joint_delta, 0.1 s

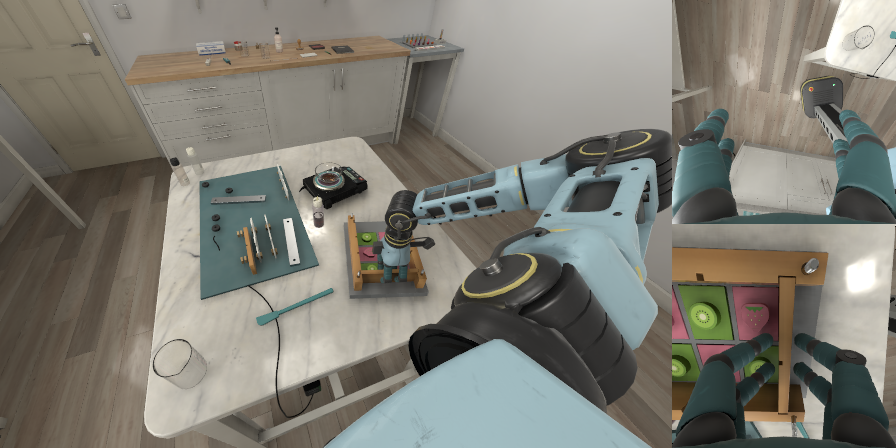R joints 35 98 -70 117 -102 56 63, 311 -434 59, 0 0 -100, -78 62 0, 21, tips 19 -19 131, 19 19 131, -19 19 131, -19 -18 131. L joints 169 69 -135 103 120 -115 109, 359 370 475, 0 0 -100, -19 -98 0, 112, tips 19 66 131, 19 -66 131, -19 -66 131, -19 66 131. Torso joints 812. Base. Head -43 46. Camera 112 -56 654, 51 -48 -71, -68 -73 0

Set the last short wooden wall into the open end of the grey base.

R525517539529533556466506t500497500i500503500m500503500r500497500 B500500500
